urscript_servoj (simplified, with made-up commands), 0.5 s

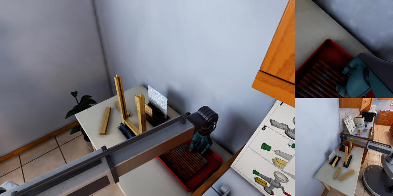R joints 22 91 298 -1 -90 -7, 748 -269 26, -57 14 -81, 78 -21 -59, 17, tips 14 30 122, 21 63 122, 4 61 122, -12 64 119, -28 62 108. Torso joints 444. Base. Camera 229 -440 798, 57 50 -64, 64 -77 -4
servoj([0.3801, 1.5838, 0.298, -0.0089, -1.5697, -0.1236])
rq_move(208)
set_thumb([0.014, 0.030, 0.122])
set_index([0.021, 0.063, 0.122])
set_middle([0.004, 0.061, 0.122])
set_ring([-0.012, 0.064, 0.119])
set_little([-0.028, 0.062, 0.108])
set_torso([0.444])
set_base([0.000, 0.000, 0.0000])

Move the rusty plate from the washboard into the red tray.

servoj([0.3787, 1.5884, 0.302, -0.0091, -1.5727, -0.1224])
rq_move(173)
set_thumb([0.014, 0.025, 0.122])
set_index([0.021, 0.070, 0.123])
set_middle([0.004, 0.071, 0.122])
set_ring([-0.012, 0.070, 0.119])
set_little([-0.028, 0.071, 0.108])
set_base([0.000, 0.000, -0.0005])
